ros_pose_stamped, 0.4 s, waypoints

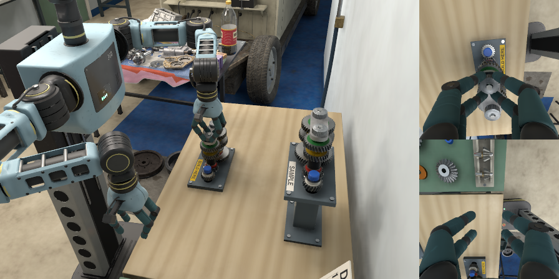R 322 -384 166, 0 0 -100, -100 5 0, 43, tips 19 -30 131, 19 29 131, -19 30 131, -19 -30 131. L 425 -2 165, 0 0 -100, -99 15 0, 9, tips 19 13 130, 19 -13 131, -19 -9 130, -19 10 130. Base. Camera 633 -892 828, -18 78 -60, 98 19 -5
right_pose: {position: {x: 0.3217, y: -0.3842, z: 0.1664}, orientation: {x: -0.690, y: 0.723, z: 0.002, w: 0.001}}
right_gripper: {position: 0.0431}
right_thumb: {thumb_x: 0.0186, thumb_y: -0.0298, thumb_z: 0.1311}
right_index: {index_x: 0.0186, index_y: 0.0295, index_z: 0.1308}
right_middle: {middle_x: -0.0186, middle_y: 0.0298, middle_z: 0.1306}
right_ring: {ring_x: -0.0186, ring_y: -0.0304, ring_z: 0.1307}
left_pose: {position: {x: 0.4247, y: -0.0024, z: 0.1651}, orientation: {x: 0.653, y: -0.758, z: -0.001, w: 0.001}}
left_gripper: {position: 0.0094}
left_thumb: {thumb_x: 0.0190, thumb_y: 0.0127, thumb_z: 0.1302}
left_index: {index_x: 0.0186, index_y: -0.0129, index_z: 0.1307}
left_middle: {middle_x: -0.0186, middle_y: -0.0094, middle_z: 0.1296}
left_ring: {ring_x: -0.0186, ring_y: 0.0102, ring_z: 0.1301}
base: {forward: 0.0000, left: 0.0000, turn_left: 0.000}

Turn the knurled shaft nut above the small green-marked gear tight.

right_pose: {position: {x: 0.3218, y: -0.3845, z: 0.1662}, orientation: {x: -0.690, y: 0.723, z: 0.001, w: 0.001}}
right_thumb: {thumb_x: 0.0186, thumb_y: -0.0300, thumb_z: 0.1311}
right_index: {index_x: 0.0186, index_y: 0.0298, index_z: 0.1309}
right_middle: {middle_x: -0.0186, middle_y: 0.0296, middle_z: 0.1307}
right_ring: {ring_x: -0.0186, ring_y: -0.0309, ring_z: 0.1312}
left_pose: {position: {x: 0.4254, y: -0.0030, z: 0.1666}, orientation: {x: 0.496, y: -0.868, z: 0.002, w: 0.000}}
left_gripper: {position: 0.0000}
left_thumb: {thumb_x: 0.0189, thumb_y: 0.0037, thumb_z: 0.1265}
left_index: {index_x: 0.0186, index_y: 0.0031, index_z: 0.1237}
left_middle: {middle_x: -0.0186, middle_y: 0.0011, middle_z: 0.1249}
left_ring: {ring_x: -0.0186, ring_y: -0.0019, ring_z: 0.1243}
